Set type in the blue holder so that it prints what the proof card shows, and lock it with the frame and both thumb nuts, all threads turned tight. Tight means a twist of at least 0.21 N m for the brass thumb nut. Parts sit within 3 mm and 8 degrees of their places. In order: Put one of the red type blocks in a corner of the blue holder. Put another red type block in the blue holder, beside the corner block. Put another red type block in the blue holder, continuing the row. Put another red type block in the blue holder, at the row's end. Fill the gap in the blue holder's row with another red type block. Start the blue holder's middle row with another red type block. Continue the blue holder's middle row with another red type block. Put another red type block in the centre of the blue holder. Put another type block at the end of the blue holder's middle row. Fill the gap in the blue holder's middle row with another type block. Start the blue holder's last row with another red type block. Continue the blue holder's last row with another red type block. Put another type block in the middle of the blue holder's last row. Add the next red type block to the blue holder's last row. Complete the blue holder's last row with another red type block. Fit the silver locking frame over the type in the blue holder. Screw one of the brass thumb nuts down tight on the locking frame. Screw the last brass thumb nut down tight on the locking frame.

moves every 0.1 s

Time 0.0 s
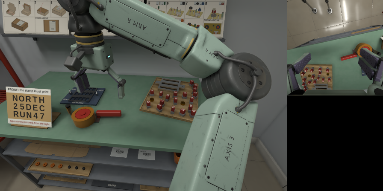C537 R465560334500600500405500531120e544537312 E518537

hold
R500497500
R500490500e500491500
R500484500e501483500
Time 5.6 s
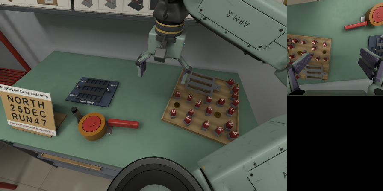C550 R514573331499600500406499533120e579543280 E512549

R560516498500504499500e517506450
R559516498500504499500e512503451
R561517498500504499500e510507456
R560516498500504499500e505500458
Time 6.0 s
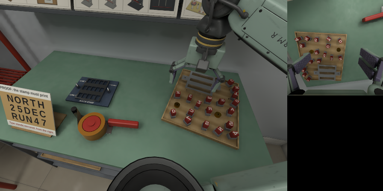C550 R540580330500600500408500538120e585546258 E512549

R554515499500503500500e503502466
R550514499500503499500e503507475
R538511499500502499500
R527507499500502499500
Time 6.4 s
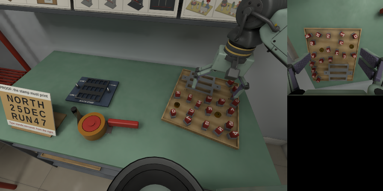C550 R559585329499600500409500542120e586548247 E512549

R515503500
hold
hold
hold
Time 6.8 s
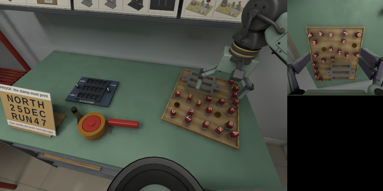C550 R561586329500600500409500542120e587550246 E512549

R494506508500497500460
R489513517500494500460
R483521527500491500460
R478526534501489500460
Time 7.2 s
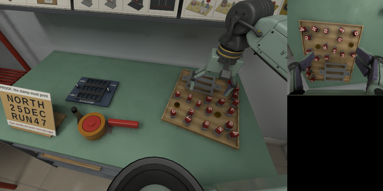C550 R556592338500600500406500533102e587552254 E512549

R473532540501487500460
R471535543500485500460
R472534542500485500460
R476531537501488500460
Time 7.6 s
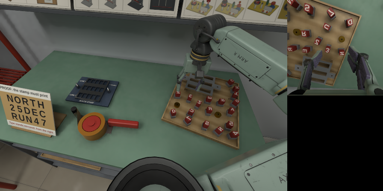C550 R545606355500600499401500513066e585558274 E512549

R483527526502491500464
R489522517501494500500
R495512508501497500500
R498504503
